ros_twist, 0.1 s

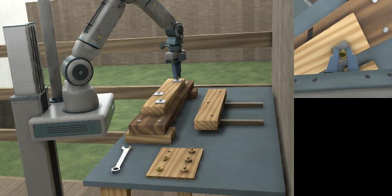R 477 313 141, 0 0 -100, 65 76 0, 16. Base. Camera 403 -1550 553, -4 96 -27, 100 2 -8

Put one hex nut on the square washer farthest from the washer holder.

twist: {linear: {x: 0.000, y: 0.000, z: -0.027}, angular: {x: 0.00, y: 0.00, z: 0.00}}
gripper: {position: 0.000}
cmd_vel: {linear: {x: 0.000, y: 0.000}, angular: {z: 0.00}}
